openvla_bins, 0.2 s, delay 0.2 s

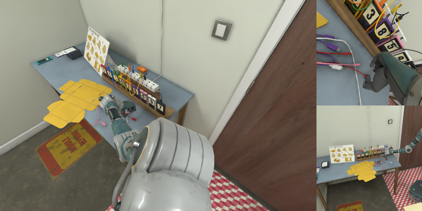R -188 54 958, 14 72 68, 55 -63 55, 16, tips 17 25 106, 17 69 107, 6 43 74, -10 40 66, -22 39 60. Base. Head -80 49. Camera 1601, 0 -66 -76

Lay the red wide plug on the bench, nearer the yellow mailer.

128 128 128 128 128 128 42 128 128 128 128 128 128 128 128 128 128 128 128 128 128 128 128 128 128 128 128
